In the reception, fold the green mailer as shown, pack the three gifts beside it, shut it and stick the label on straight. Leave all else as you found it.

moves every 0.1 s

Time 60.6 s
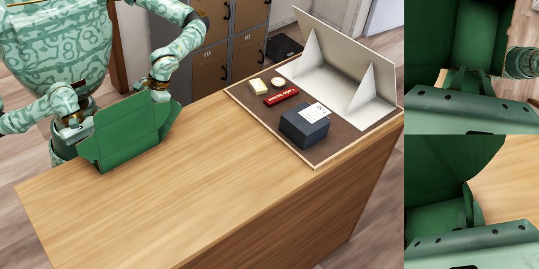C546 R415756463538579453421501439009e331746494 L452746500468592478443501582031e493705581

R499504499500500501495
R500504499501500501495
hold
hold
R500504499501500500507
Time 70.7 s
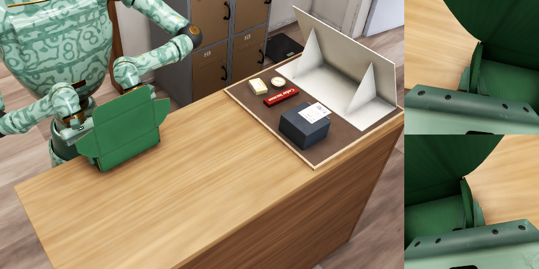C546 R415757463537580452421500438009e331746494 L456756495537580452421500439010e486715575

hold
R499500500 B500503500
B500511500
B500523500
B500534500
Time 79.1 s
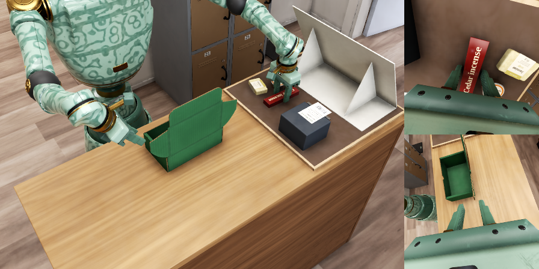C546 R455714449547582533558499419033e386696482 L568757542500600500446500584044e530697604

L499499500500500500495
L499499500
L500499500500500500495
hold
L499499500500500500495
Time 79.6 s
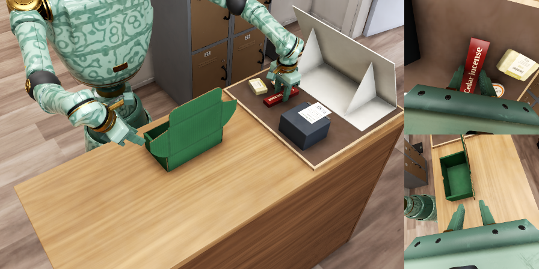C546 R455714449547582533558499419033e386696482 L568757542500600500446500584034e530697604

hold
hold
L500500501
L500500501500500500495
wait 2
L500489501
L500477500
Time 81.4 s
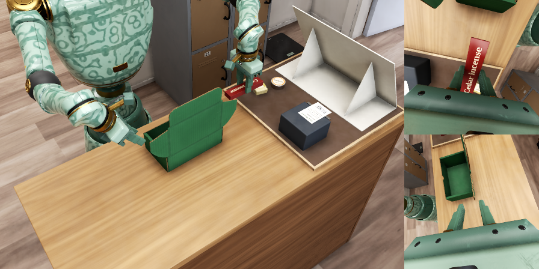C546 R455714449547582533558499419033e386696482 L529734525500600500443500582033e530687598

L445499472500499500500
L449500471500498501500
L452500471
L454501471
L455501470499499500500
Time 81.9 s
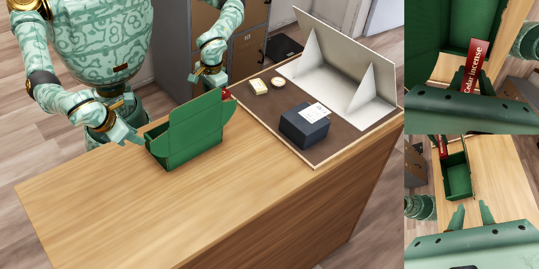C546 R455714449547582533558499419033e386696482 L502734509500600501441499581033e521685579

L456501469
L456501469499499500500
L458503472
L470508480
L484512489
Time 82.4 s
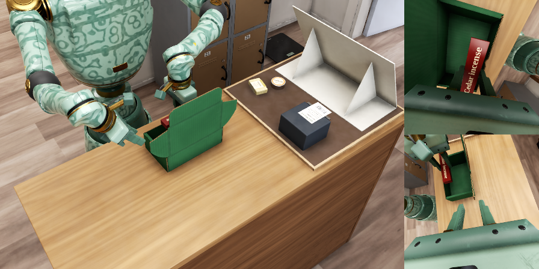C546 R455714449547582533558499419033e386696482 L480736494500600501440500580033e505685562

L494509497
L499503500
hold
hold
L501508499
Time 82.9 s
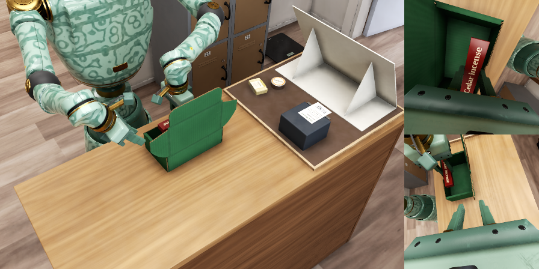C546 R455714449547582533558499419033e386696482 L479738493500600500440500580033e504687562

L502518498
L501527498
L501532499
L500533500
L500529501
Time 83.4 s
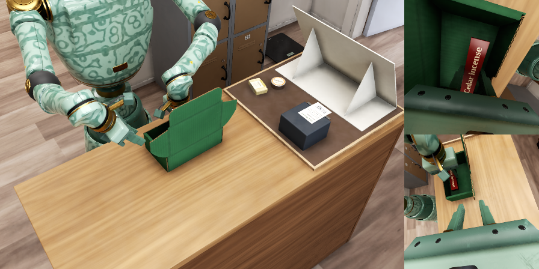C546 R455714449547582533558499419033e386696482 L480751492500600500440500580033e501695562

L500521501
L500513501500500500510
L499505500500500500507
hold
hold
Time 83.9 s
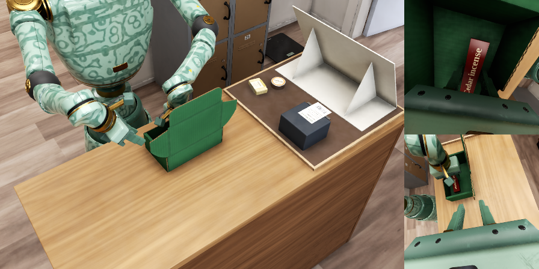C546 R455714449547582533558499419033e386696482 L479760492500600500440500580040e500699562

hold
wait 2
L501488501
L501474501
L501458500
L504449503
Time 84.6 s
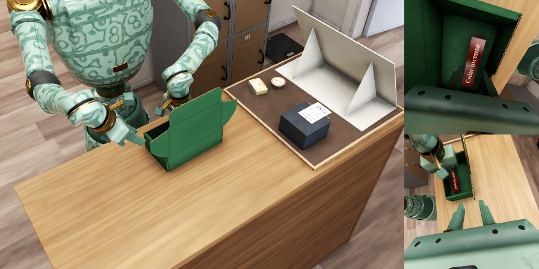C546 R455714449547582533558499419033e386696482 L480746492500600500440500580040e502694562

L518455517499502501500
L534469532498503503500
L546483543498504504500
L550492548499505504500
L551497549499505504500
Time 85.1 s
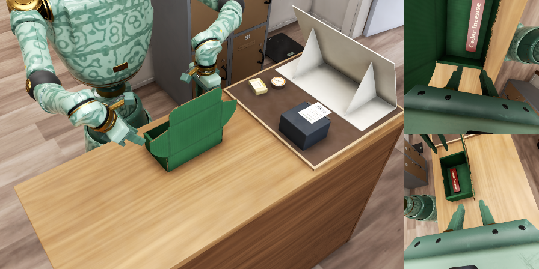C546 R455714449547582533558499419033e386696482 L501734511495600496445500584040e522688580

L551498549499505504503
L551500549498506505500
L552503550498506505509
L552506550498506505500e512507554
L551507549498507506517e507507550
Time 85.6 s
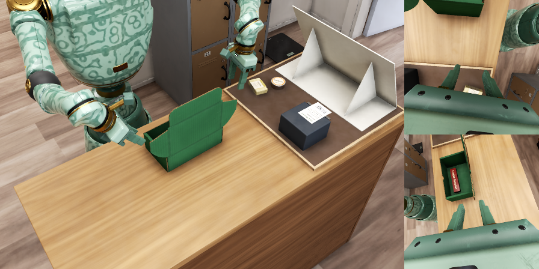C546 R455714449547582533558499419033e386696482 L529736538485599492455500589065e533690611

L550507548498507506500
L548507545498507505523
L538505536498505504500
L525503524498503502500
L512502512499502501500
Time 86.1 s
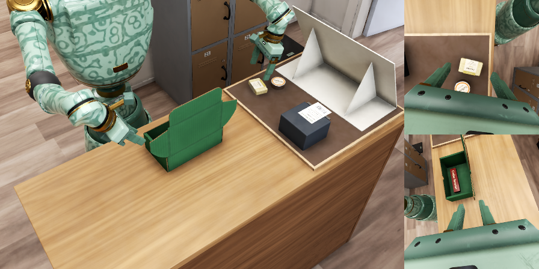C546 R455714449547582533558499419033e386696482 L549739556476597490464501593092e534691629

hold
hold
hold
L500512500501501500500
L500525500501503500500
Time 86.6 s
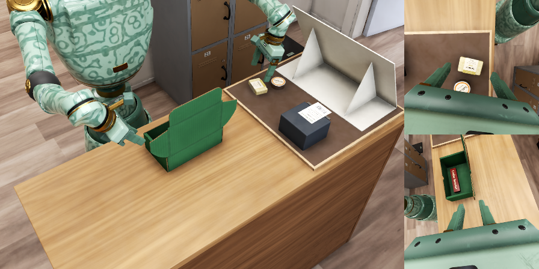C546 R455714449547582533558499419033e386696482 L549743556475596491465500594092e534692629

L500533500500504500500
L501533501499503499500
L500528501
L499520501
L499511500500500500500
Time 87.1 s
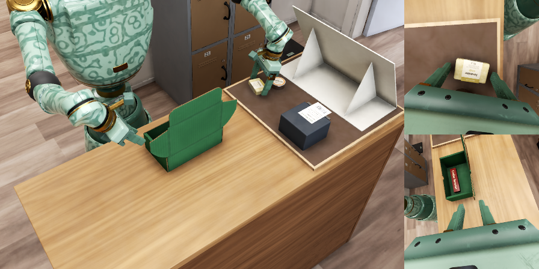C546 R455714449547582533558499419033e386696482 L549757557475597491469500595092e532699628

L500503500
hold
L500499501500500500495
hold
L500500500500500500495
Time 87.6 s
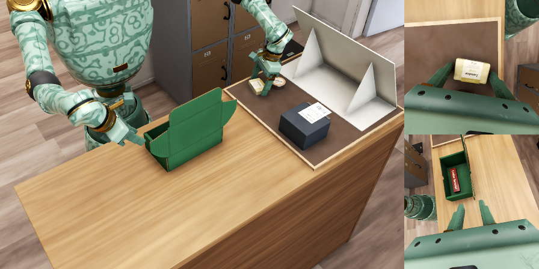C546 R455714449547582533558499419033e386696482 L549758556475597492469500595082e532699627

hold
L499499500500500500495
L499499501
L500499501500500500495
hold
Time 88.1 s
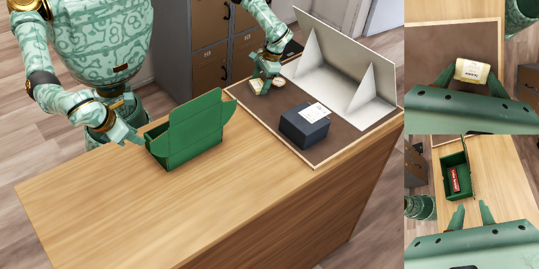C546 R455714449547582533558499419033e386696482 L549758557475597492469500595072e532699627

L500500500500500500495
hold
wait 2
L500489500
L499476500
L498463499500499500500
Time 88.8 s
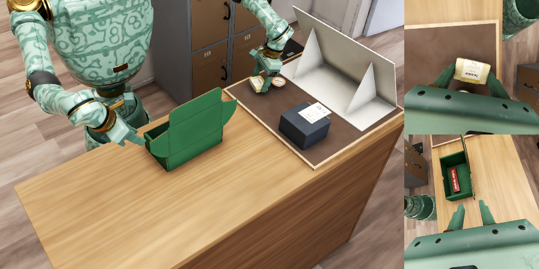C546 R455714449547582533558499419033e386696482 L549753556475597492469500595072e532697628

L495456496500496500500
L486460485500487500500
L477471474500477500500
L471484467500472500500
L468492465499470501500
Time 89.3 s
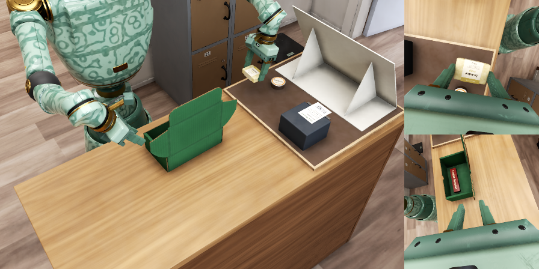C546 R455714449547582533558499419033e386696482 L540735546480597485442500581072e534691625

L468497464499470501500
L468497464499469500500
L467497463500469500500
L467496463500469501500
L465497461499470501500
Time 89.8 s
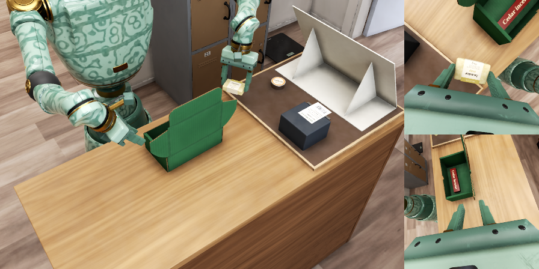C546 R455714449547582533558499419033e386696482 L525734528489597477409500542072e533691612

L463498459499471500500
L463499458499472500500
L463500457499474500500
L463500458499476500500
L463500459500477501500
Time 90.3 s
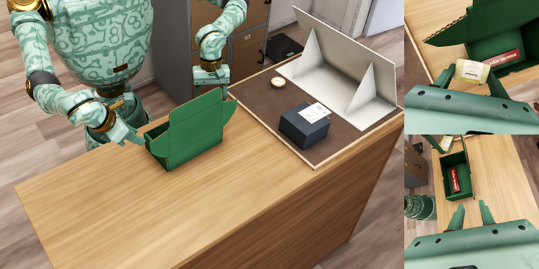C546 R455714449547582533558499419033e386696482 L503734503504597474401500487072e525688586

L463501459500477501500
L463501458499477500500
L463501458499477500500
L465502461499478500500
L475508472500484500500
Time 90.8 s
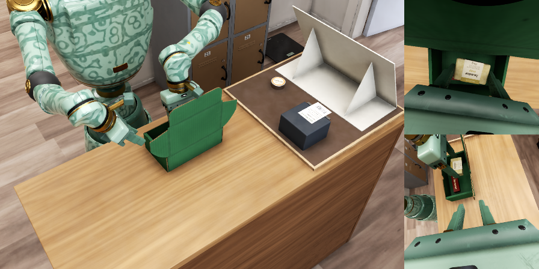C546 R455714449547582533558499419033e386696482 L483735481514597478415500447072e504685561

R500499501 L486511484499490500500
L495509494
hold
hold
hold
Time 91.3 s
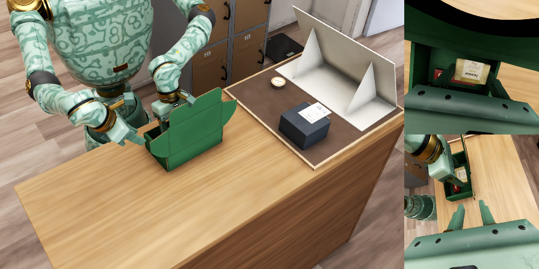C546 R455714449547582533558499419033e386696482 L480739476516596479420500440072e497686556

L500508501
L501518501
L500527500
L500532500
L499533501
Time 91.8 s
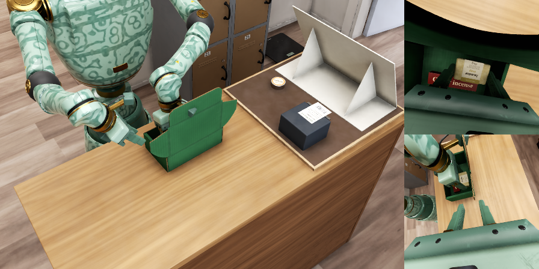C546 R455714449547582533558499419033e386696482 L480750476515597479420500440072e495692557

L500529501
L500521501
L500512501500500500510
L500505501500500500507
hold
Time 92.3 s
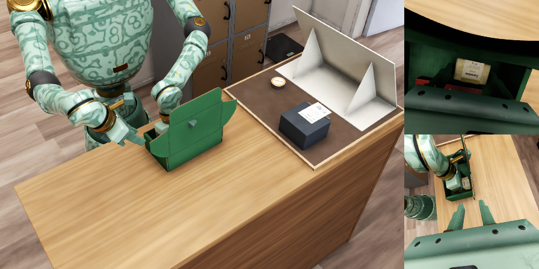C546 R455714449547582533558499419033e386696482 L480760476515597479420500440078e493697557

hold
hold
hold
L499488500
L499474500
L500458500
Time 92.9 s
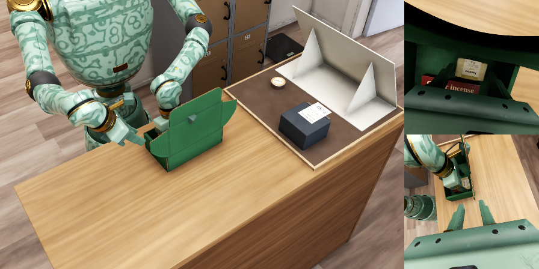C546 R455714449547582533558499419033e386696482 L480753476515597479420500440079e495695557

L503450504
L515455517e527474513
L530468533
L541483545
L546493551
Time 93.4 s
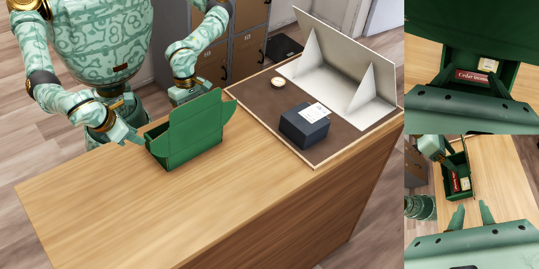C546 R455714449547582533558499419033e386696482 L494735491516596478420499440079e511685567

L547497552
L547497552
L548498552
L549499551
L550502550
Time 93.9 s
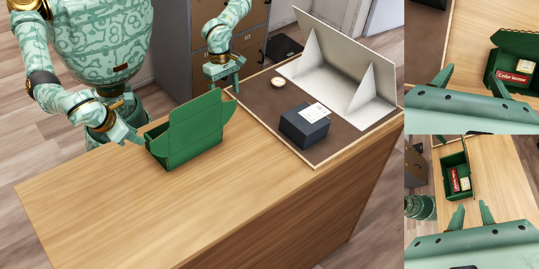C546 R455714449547582533558499419033e386696482 L519734518515596478420499440079e530684597

L551503549
L552504548
L552505546501500500497
L552506545
L552505545
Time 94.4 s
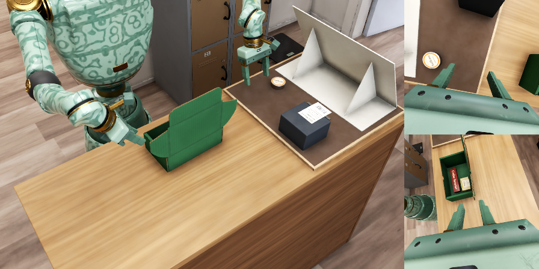C546 R455714449547582533558499419033e386696482 L548737543515597479420499440076e535685626

L551505545
L549505543
L539504534
L525502522
L511501510
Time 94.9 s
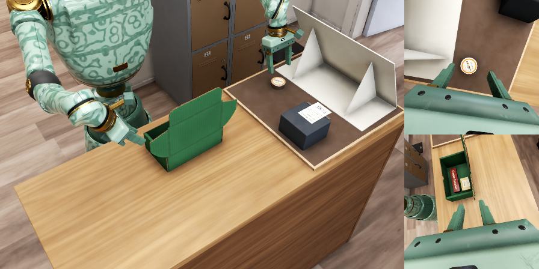C546 R455714449547582533558499419033e386696482 L568739561514597479420499440076e533684640

hold
L500499500
L500499500500500499500
hold
hold
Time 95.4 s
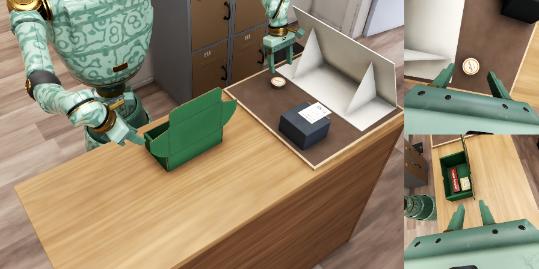C546 R455714449547582533558499419033e386696482 L568739561515596479420500440076e533684641

L499512500
L498525500
L498532500501499500500
L499532501
L500528501
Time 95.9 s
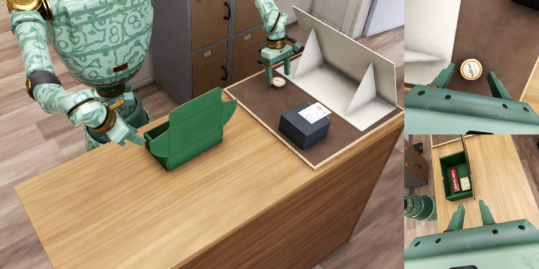C546 R455714449547582533558499419033e386696482 L568753561515597480420500439076e533687639

L499521501
L499511501
hold
L500499500
L500499500500500500495
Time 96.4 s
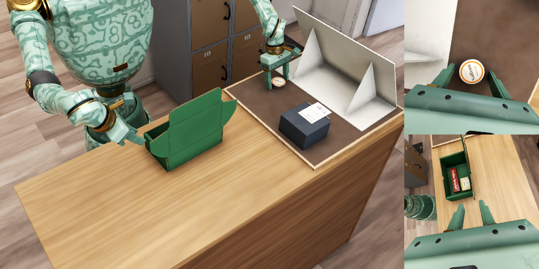C546 R455714449547582533558499419033e386696482 L568757561516597480420500439076e532689639

hold
hold
L500499500500500500495
hold
L499499501500500500495
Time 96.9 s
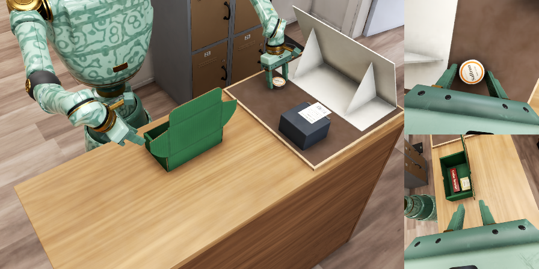C546 R455714449547582533558499419033e386696482 L568757561515597480420500439060e533690638

hold
L500500501500500500495
L500500500
L500499500500500500495
hold
